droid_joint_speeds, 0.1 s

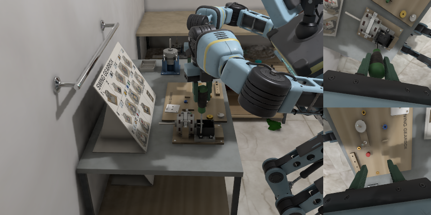R joints 135 56 -90 113 -82 96 -29, 482 -269 126, 0 0 -100, 100 -6 0, 52. L joints 142 27 -89 99 107 -96 -6, 494 92 188, -1 0 -100, -98 -19 1, 32. Torso joints 288. Base. Camera 596 1053 721, 3 -86 -51, -100 -2 -3

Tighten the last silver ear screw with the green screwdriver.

[-0.01, 0.00, -0.01, 0.00, -0.01, -0.01, 0.00, 0.53, -0.11, 0.07, 0.12, 0.06, -0.03, 0.00, -2.13, 1.00, 0.005, 0.000, 0.000, 0.00]
